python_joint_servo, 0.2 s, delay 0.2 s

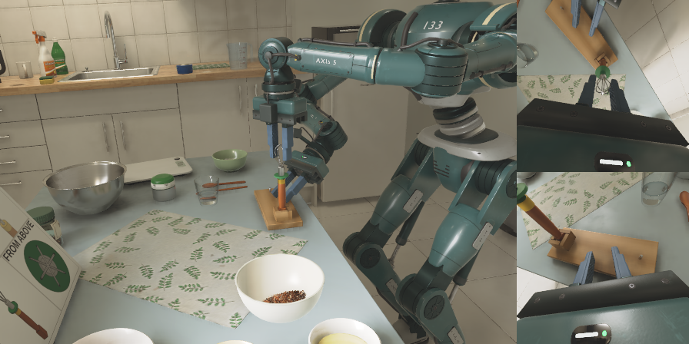R joints 55 18 -91 99 0 -69 -97, 519 27 29, 81 20 -56, 24 -97 0, 32. L joints 87 22 -81 71 84 -97 -105, 558 118 167, 0 0 -100, -44 90 0, 25. Torso joints 331. Base. Camera 917 936 450, -33 -88 -34, -93 37 -5
right.servo_j([0.965, 0.319, -1.580, 1.728, -0.005, -1.210, -1.700])
right.gripper.move(0.032)
left.servo_j([1.513, 0.383, -1.409, 1.235, 1.469, -1.686, -1.839])
left.gripper.move(0.025)
torso.move(0.331)
base.move(0.000, 0.000, 0.000)

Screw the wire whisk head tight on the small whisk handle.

right.servo_j([0.963, 0.316, -1.584, 1.716, 0.008, -1.207, -1.705])
left.servo_j([1.513, 0.382, -1.409, 1.233, 1.468, -1.687, -1.937])
left.gripper.move(0.014)
